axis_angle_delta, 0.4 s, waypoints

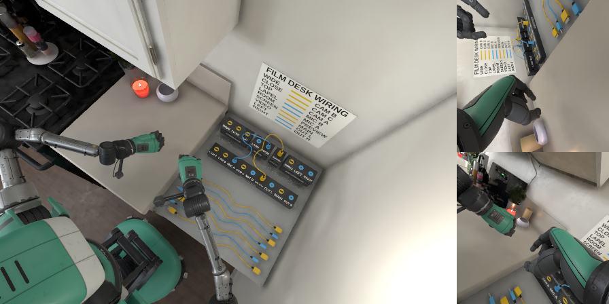R 532 8 224, 8 39 -92, 65 68 35, 14, tips 15 27 125, 15 67 125, 6 44 74, -10 40 66, -21 39 60. L 558 198 134, 60 44 -67, -58 81 0, 10, tips 15 -29 124, 15 -64 125, 7 -44 74, -10 -40 66, -21 -39 60. Base. Camera 415 -231 1028, 32 18 -93, 67 -74 8

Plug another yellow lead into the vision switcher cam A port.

right position: 2.8 -2.9 -8.6; rotation: 0.37 0.72 -0.59 18.0; gripper: 1.5; thumb: 0.0 0.0 0.0; index: -0.1 0.1 0.0; middle: 0.0 0.0 -0.1; ring: 0.0 0.0 0.0; little: 0.0 0.0 0.0
left position: 0.0 0.0 0.0; gripper: 0.9; thumb: 0.0 0.0 0.0; index: -0.1 0.0 0.0; middle: 0.0 0.1 0.0; ring: 0.0 0.0 -0.1; little: 0.0 0.0 0.0
base: 0.0 0.0 0.0
